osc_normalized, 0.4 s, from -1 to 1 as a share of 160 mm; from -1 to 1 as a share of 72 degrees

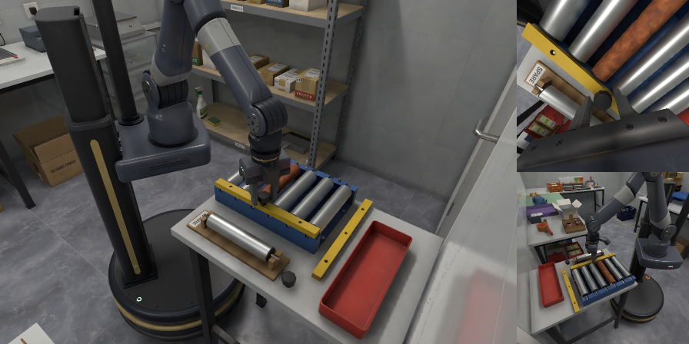R 207 -424 872, 0 0 -100, 100 2 0, 41. Base. Camera -48 -989 1430, 31 73 -61, 93 -38 1

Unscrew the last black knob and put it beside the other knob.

[0.001, 0.001, 0.009, -0.003, -0.006, -0.628, 0.26, 0.000, 0.000, 0.000]
